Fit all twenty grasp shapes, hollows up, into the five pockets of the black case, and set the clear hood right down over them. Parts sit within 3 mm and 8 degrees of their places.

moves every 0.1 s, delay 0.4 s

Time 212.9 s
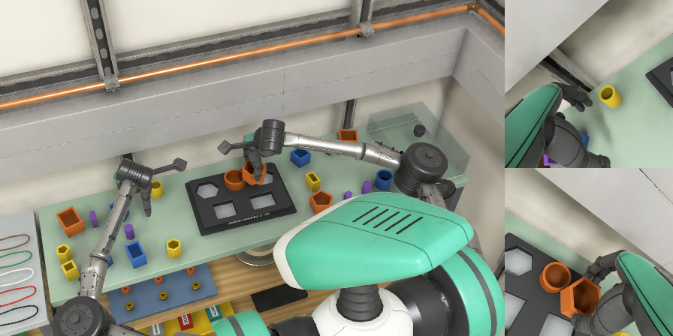C547 R497764499500600500476500597048t516514624i524577625m506577625r490543556l478542551e585730464 L432773482500600500536500407077t515499625i524408626m506408625r490460566l478461559e426741374

R482519513 L447500491500491501500
R495513511501499501500 L456500494500492500500
R499505505 L467499497500494501500
L482499499
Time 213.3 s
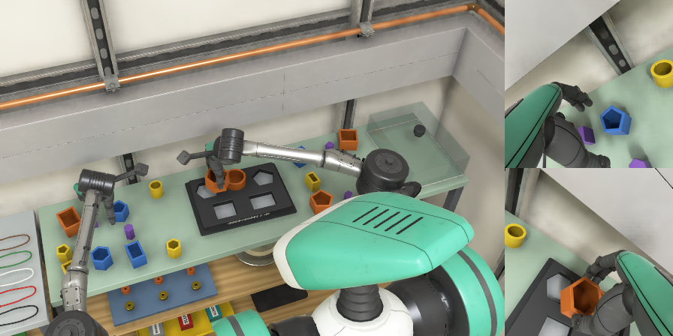C547 R476769497500600500472500596048t516514624i524577625m506577625r490543556l478542551e566731457 L409774476500600500548500412077t515499625i524408626m506408625r490460566l478461559e424740370

hold
hold
hold
hold
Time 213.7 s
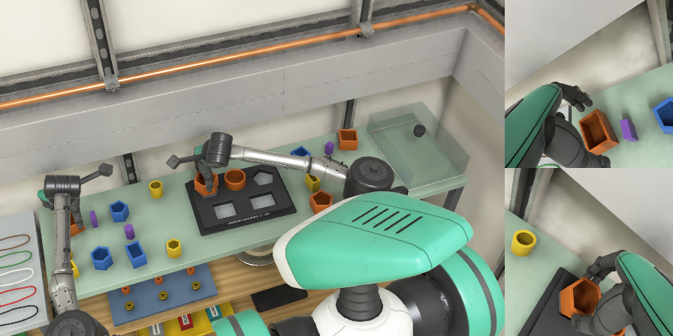C547 R473773500500600500470500595048t516514624i524577625m506577625r490543556l478542551e564733457 L393774474500600500556500417077t515499625i524408626m506408625r490460566l478461559e425740372

hold
hold
L501499500
hold
